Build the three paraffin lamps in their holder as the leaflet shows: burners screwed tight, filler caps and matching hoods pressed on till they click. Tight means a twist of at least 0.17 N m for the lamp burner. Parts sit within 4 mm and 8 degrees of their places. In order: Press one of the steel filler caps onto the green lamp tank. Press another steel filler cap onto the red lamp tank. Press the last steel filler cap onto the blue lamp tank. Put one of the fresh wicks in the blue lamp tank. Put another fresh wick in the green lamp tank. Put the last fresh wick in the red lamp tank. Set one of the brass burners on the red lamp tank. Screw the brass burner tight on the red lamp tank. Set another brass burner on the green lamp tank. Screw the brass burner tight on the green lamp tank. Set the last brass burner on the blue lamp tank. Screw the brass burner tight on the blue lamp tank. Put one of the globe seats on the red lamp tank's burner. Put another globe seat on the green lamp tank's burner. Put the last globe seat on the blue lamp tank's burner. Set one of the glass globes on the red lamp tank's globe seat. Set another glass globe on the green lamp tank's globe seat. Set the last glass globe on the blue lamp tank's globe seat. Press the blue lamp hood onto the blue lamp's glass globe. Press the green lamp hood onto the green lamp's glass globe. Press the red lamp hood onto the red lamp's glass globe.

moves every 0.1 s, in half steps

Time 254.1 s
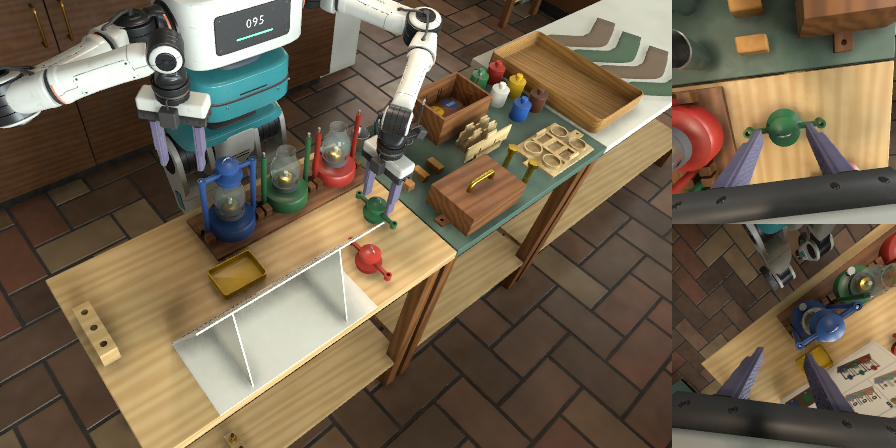C549 R437704460500600500599500489066e367662451 L550756488500600501565501424070e569671559

L500530500
L498516501
hold
hold
L502500499500500500475
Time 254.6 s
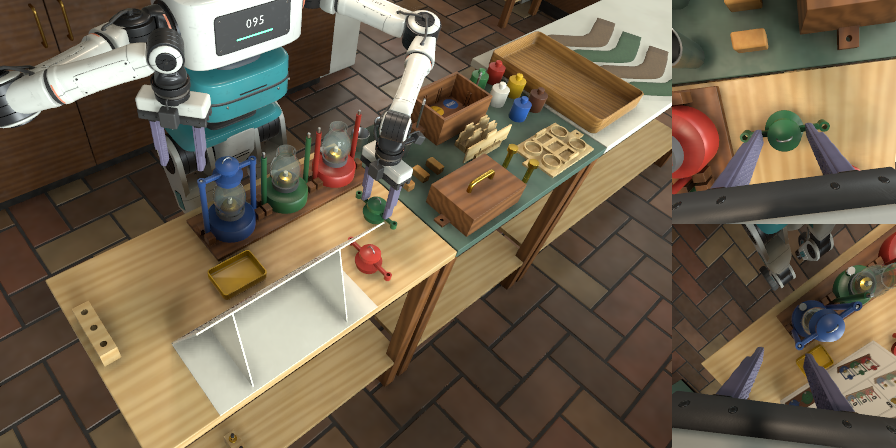C549 R437704460500600500599500489066e367662451 L550759488500600500565500424070e569673558

hold
hold
hold
hold
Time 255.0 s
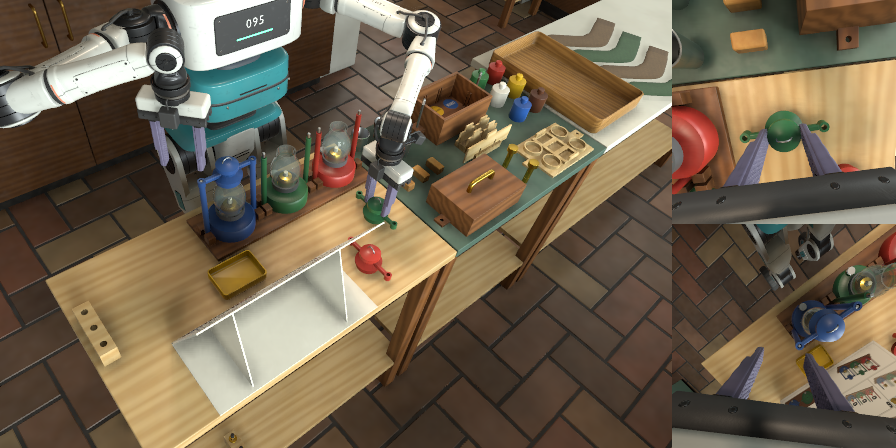C549 R437704460500600500599500489066e367662451 L550759488500600500565500424051e569673558

hold
hold
L500498500500500500493
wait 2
L500500500500500500504
L500498500
L500484500
L498466501500498500500
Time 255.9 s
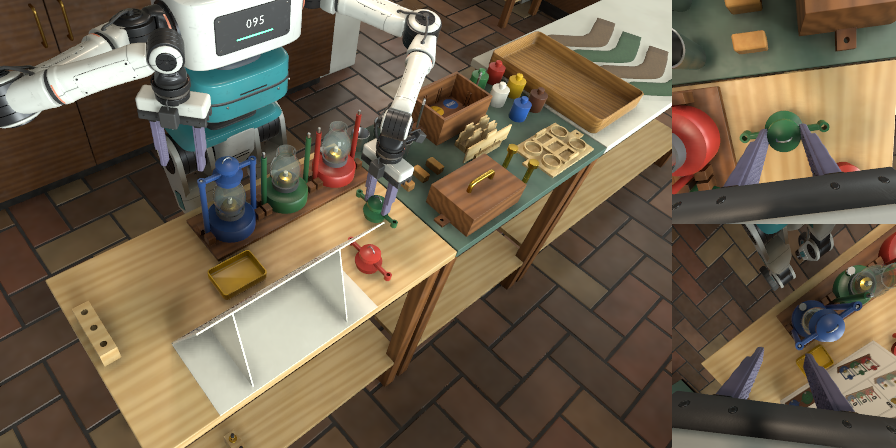C549 R437704460500600500599500489066e367662451 L550756488500600500565500424051e569673559

L490438501500496500500
Re500500500 L480414504500492500500e504452505
L466404507500482500500
L450408508500470500500
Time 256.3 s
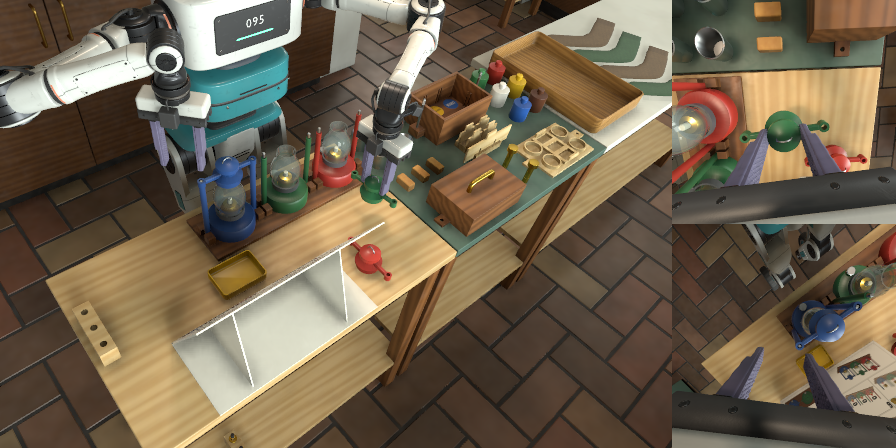C549 R437704460500600500599500489066e367662451 L544738489500600499573500432051e569664560

L434418511502456499500
L424424512503442501500
L416432513501430502500
L412438514501422502500
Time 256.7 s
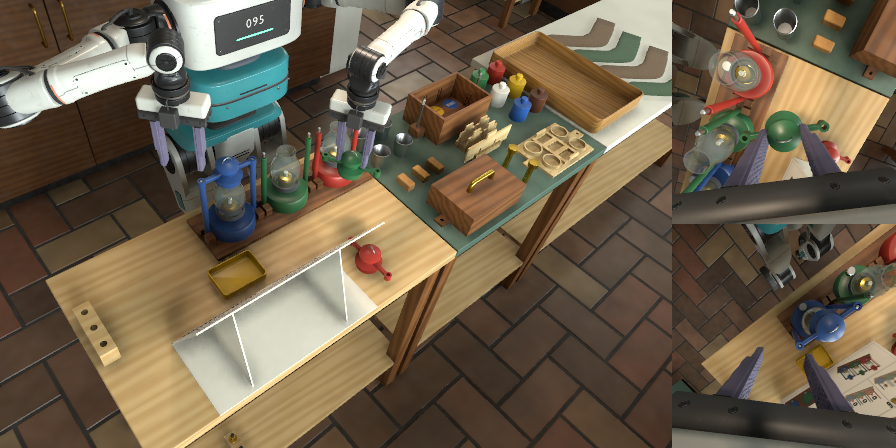C549 R437704460500600500599500489066e367662451 L527721491500600500596500473051e567655556

L410442515500416500500e472450473
L410442515500414500500e469446475
L410442515501418502500e461448471
L412442514501426502500e457448472
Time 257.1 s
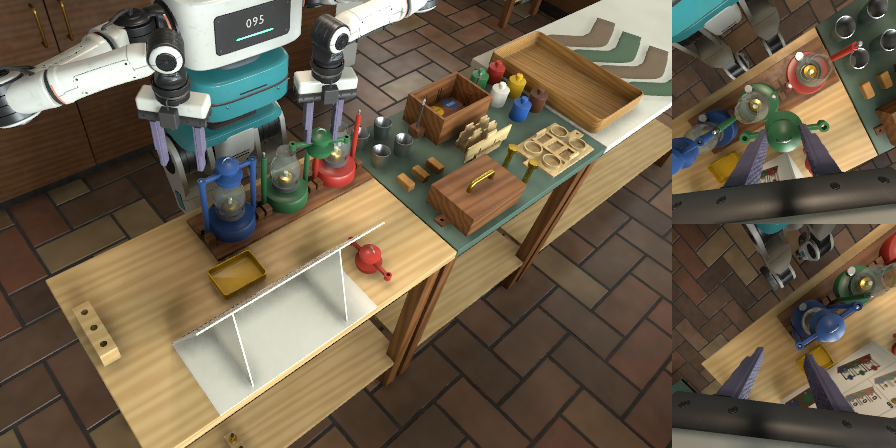C549 R437704460500600500599500489066e367662451 L507708495500600500594500535051e559643550

L416444515501438502500
L422452513501450502500
L440474509501470502500
L460498507500488500500
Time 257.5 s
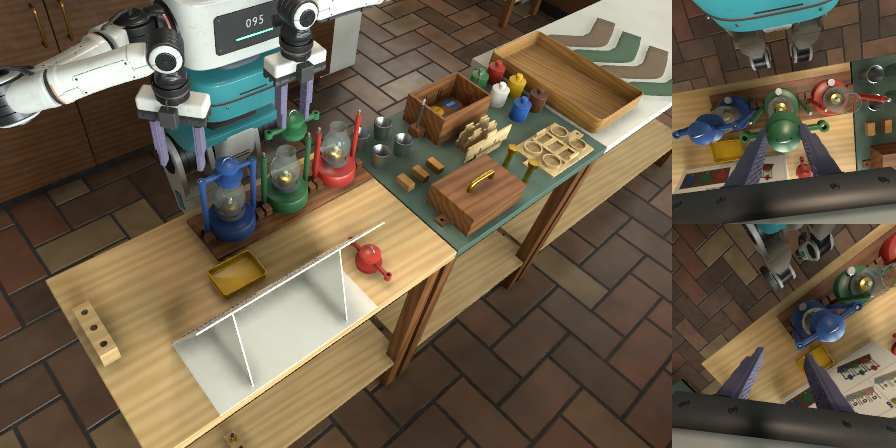C549 R437704460500600500599500489066e367662451 L492700497500600500579500562051e550634545

L478516505
L492526501
L500520500
hold
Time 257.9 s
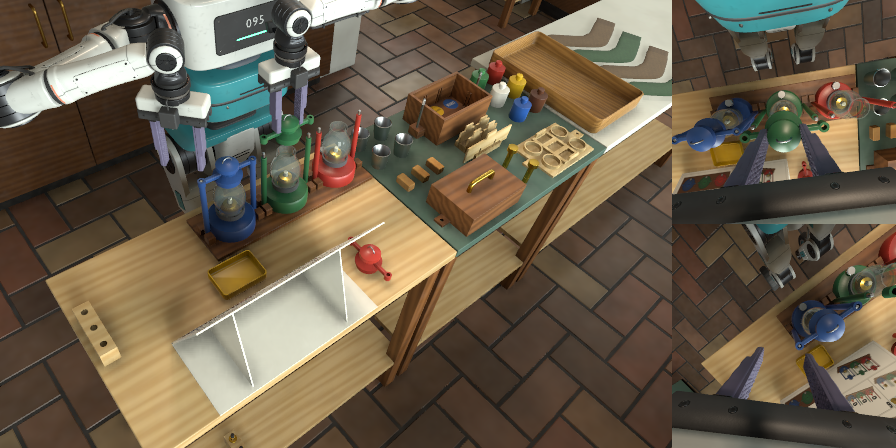C549 R437704460500600500599500489066e367662451 L490704497500600500578500562051e549635543

hold
hold
L500514500
L500530500
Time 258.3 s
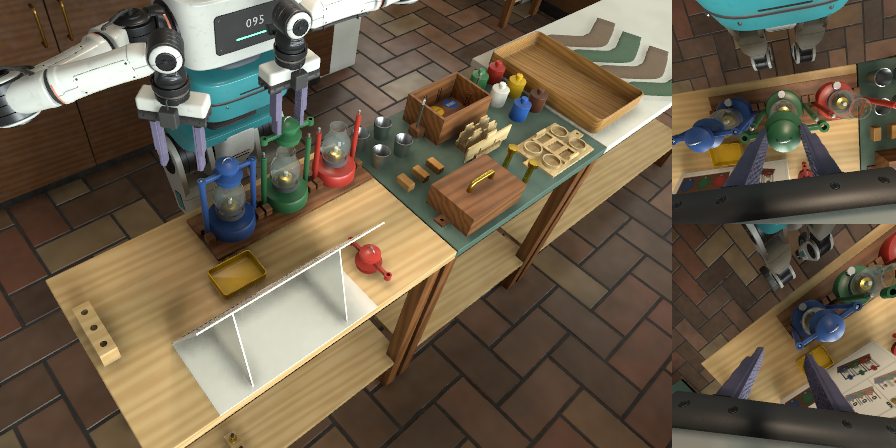C549 R437704460500600500599500489066e367662451 L490707497500600500578500562051e549635543

L500536500
L500532500
L498524501
L500516500
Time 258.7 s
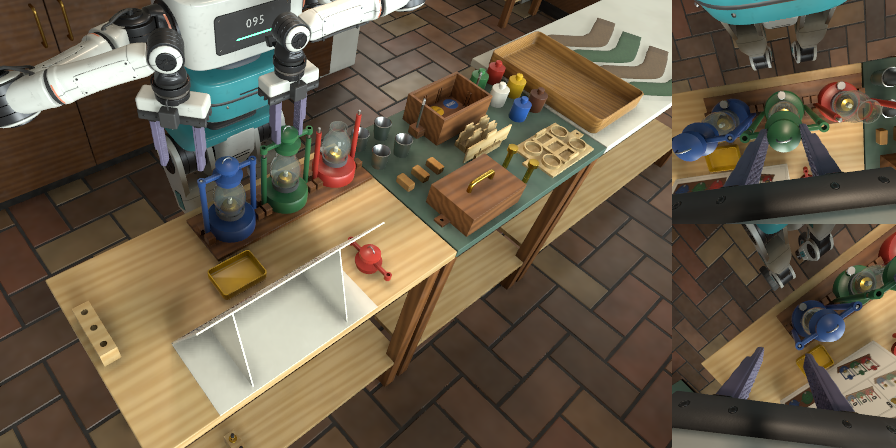C549 R437704460500600500599500489066e367662451 L490713497500600500578500562051e550639542

L500508500
L500502500
L500500500
hold
L500502500
L500510500
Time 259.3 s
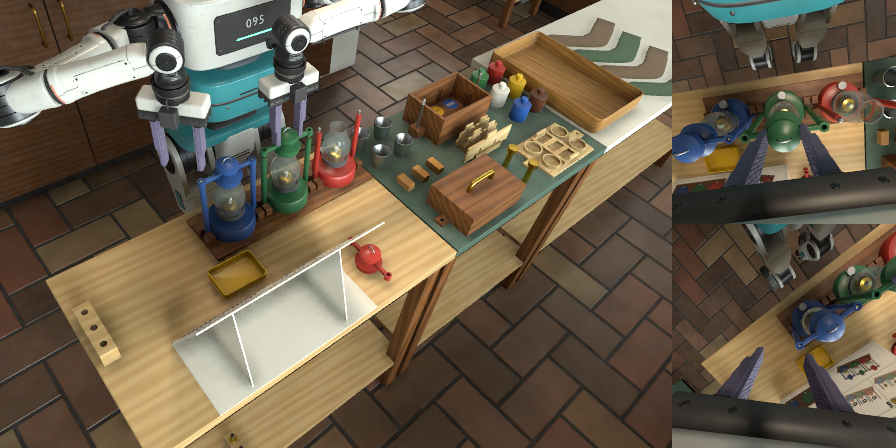C549 R437704460500600500599500489066e367662451 L490714497500600500578500562051e550639542

L500516500
L500514500
L500510500
hold
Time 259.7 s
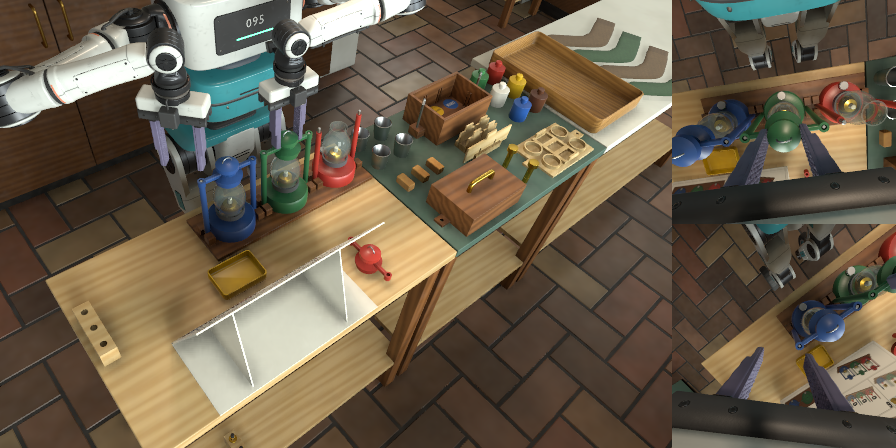C549 R437704460500600500599500489066e367662451 L490716497500600500578500562051e550640541

hold
L500502500
R500500500 L500498500
L500494500
L500488500
hold
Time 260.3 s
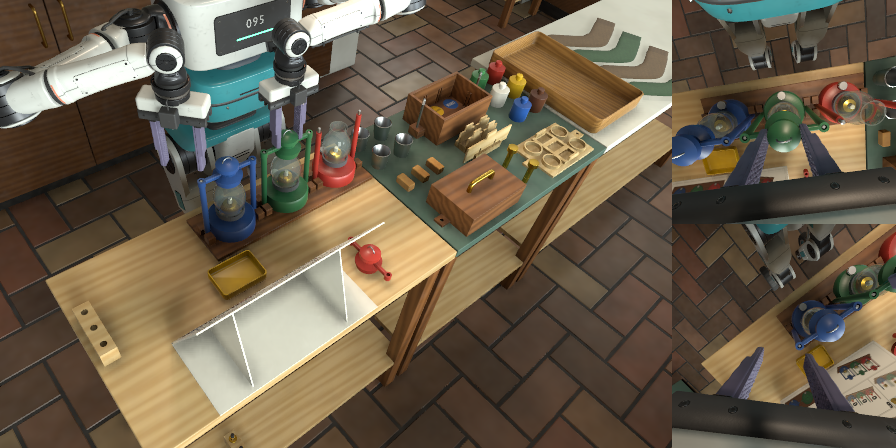C549 R437704460500600500599500489066e367662451 L490715497500600500578500562051e550640541

L499492498
hold
hold
L500502500
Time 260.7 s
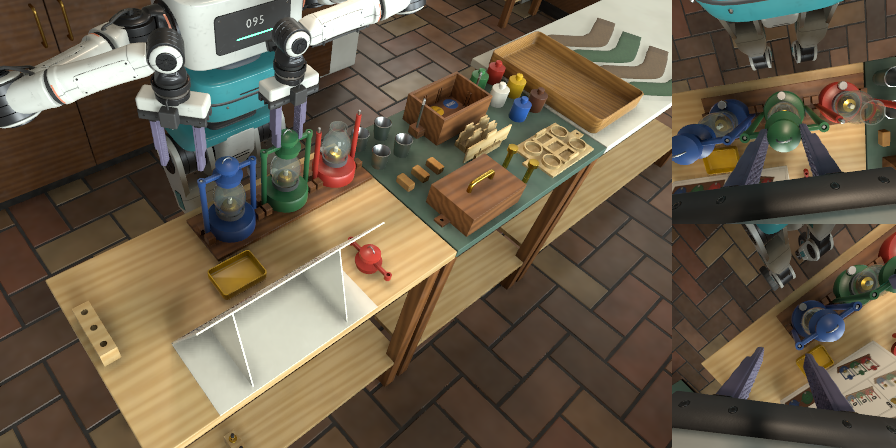C549 R437704460500600500599500489066e367662451 L490715497500600500578500562051e550640541

L500506500500500500515
hold
hold
hold
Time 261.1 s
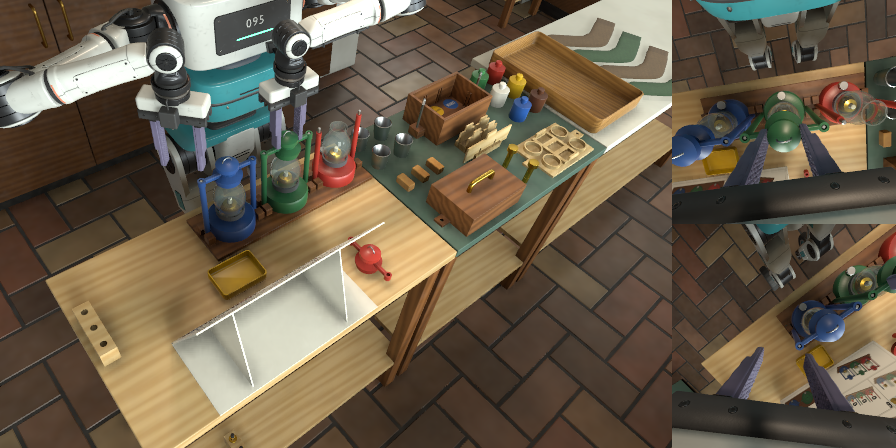C549 R437704460500600500599500489066e367662451 L490716497500600500578500562055e550640541

hold
hold
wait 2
L500486500
L503470497500498500500
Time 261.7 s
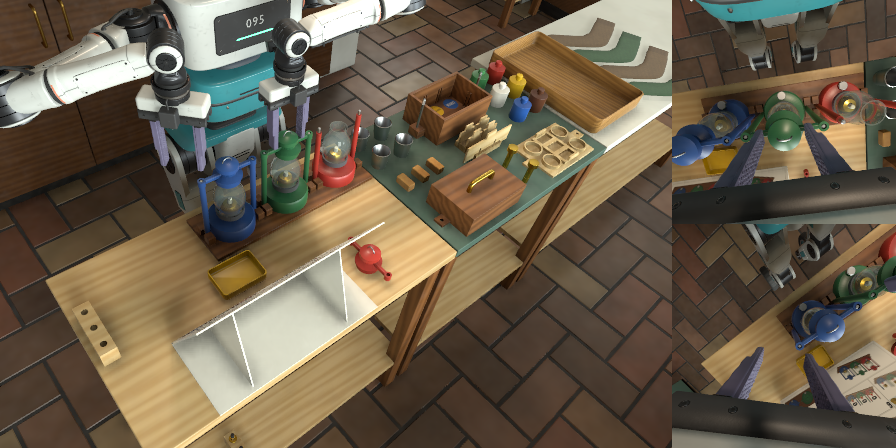C549 R437704460500600500599500489066e367662451 L490715497500600500578500562066e550640541

L513458489501494502500
L525458479503486501504
L544478460503470503500
L560504445504454505503
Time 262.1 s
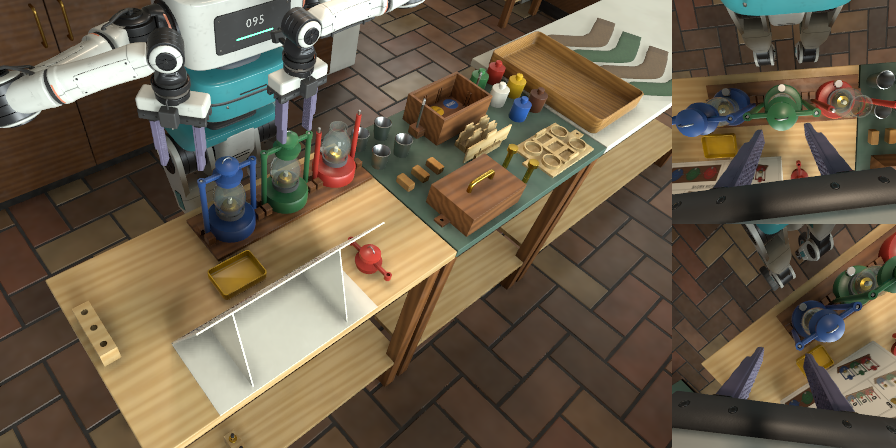C549 R437704460500600500599500489066e367662451 L496707492498600501570500572066e551638543

L570522437506438506500
L573528432505426509500
L574530430503420510500
L573532428501416510500
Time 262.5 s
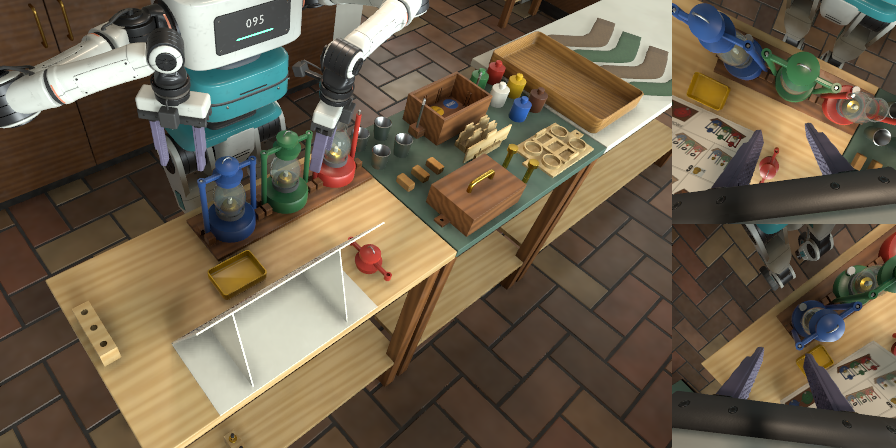C549 R437704460500600500599500489066e367662451 L512712478490599503523500597069e553643542

L573532426499416511500
L574532425497418509504
L576534425496424508500
L575538427494432508500
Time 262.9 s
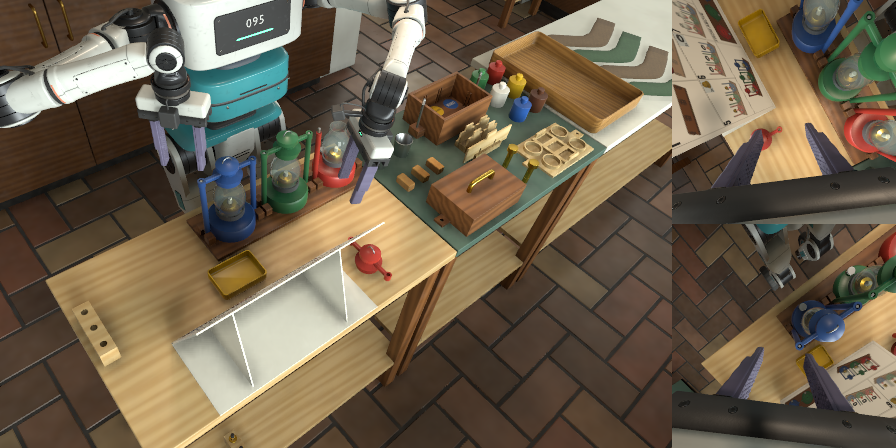C549 R437704460500600500599500489066e367662451 L529720461483598494462499592073e553650540

L567554434494446506497
L559570443495462504500
L541582457496480501500
L527586472
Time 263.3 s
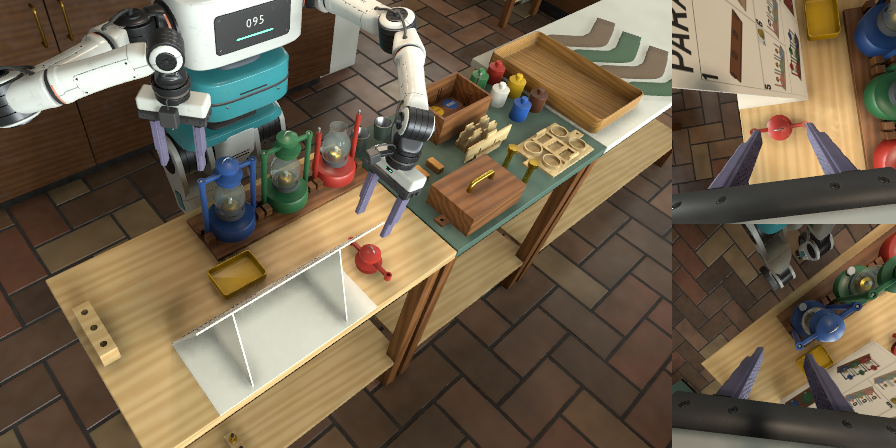C549 R437704460500600500599500489066e367662451 L541734450481597486436499577072e549662534

L514570485
L504546492
L499520496499500498500
hold
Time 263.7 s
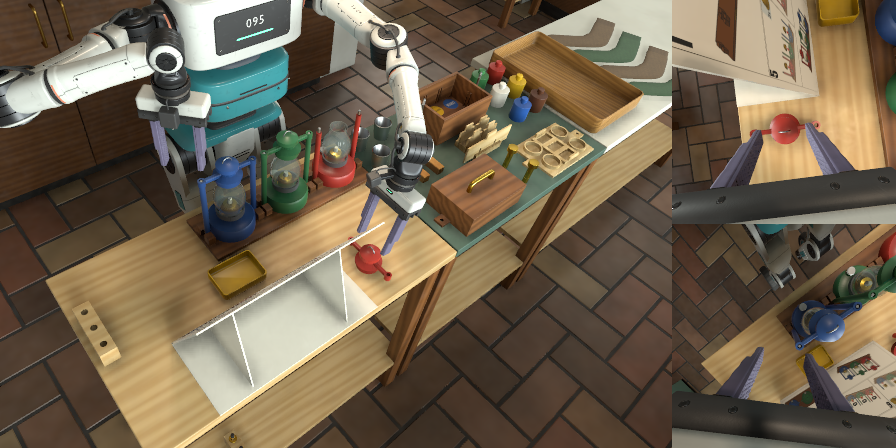C549 R437704460500600500599500489066e367662451 L543745448482597486436499577070e545669531

L500500500
hold
L500502500
L500512500
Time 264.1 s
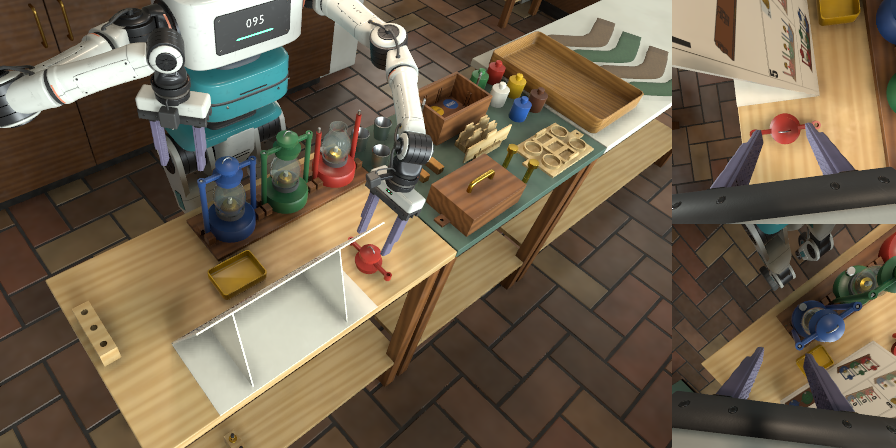C549 R437704460500600500599500489066e367662451 L543746448483597486436500577070e545669531

L497524499
L497542499
L500556500
L500548500
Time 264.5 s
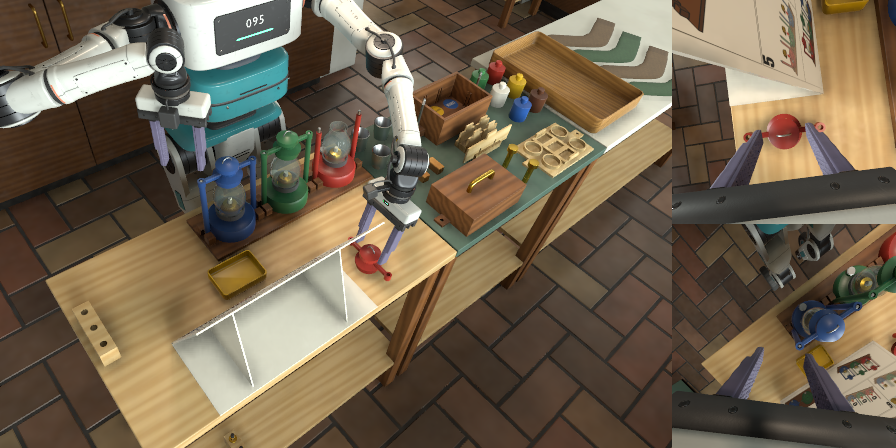C549 R437704460500600500599500489066e367662451 L543755448482597486436499577070e544674530

L500532500
L500514500
hold
hold
L500500500500500500475
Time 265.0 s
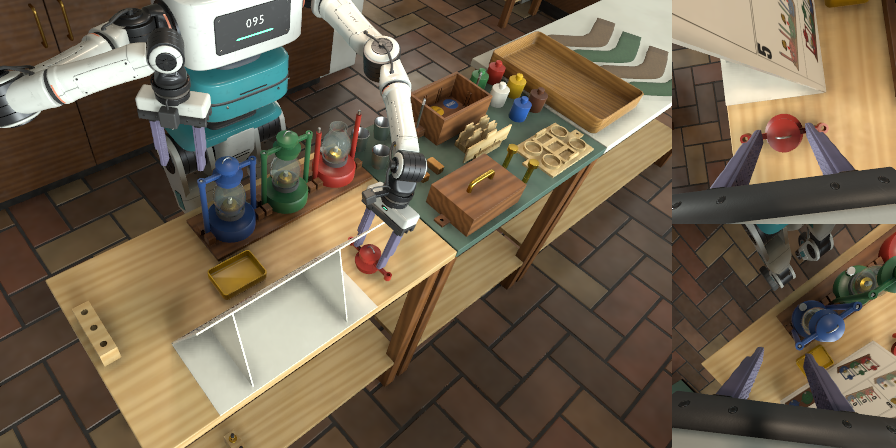C549 R437704460500600500599500489066e367662451 L543758448482597486436500577070e542676530

hold
hold
hold
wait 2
L500500500500500500493
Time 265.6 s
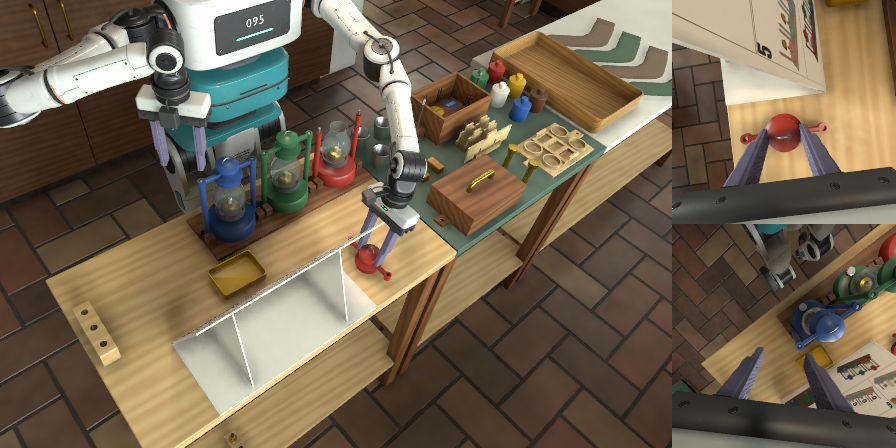C549 R437704460500600500599500489066e367662451 L543758448482597486436500577051e542676530

hold
hold
L500484500500500500504
L501464502
L497436511500504500500
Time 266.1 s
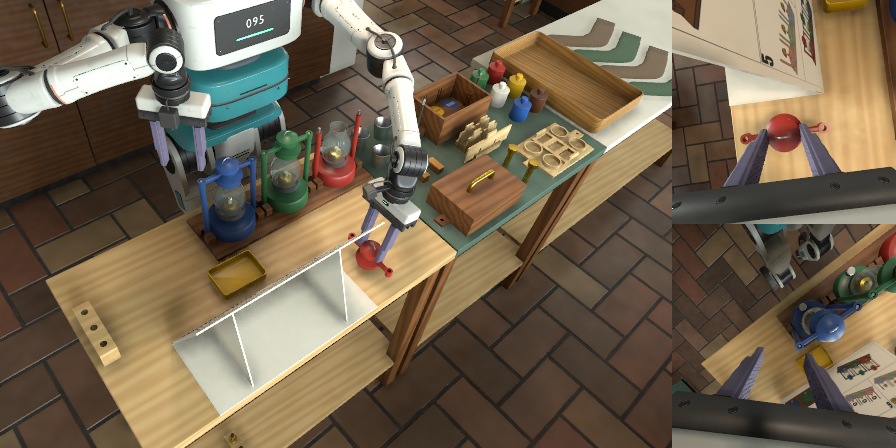C549 R437704460500600500599500489066e367662451 L543753448483597486436500577051e544674530

L493416523500508500500
L488408540500518500500
L483412558501528502500e549436547
L478422574501540502500
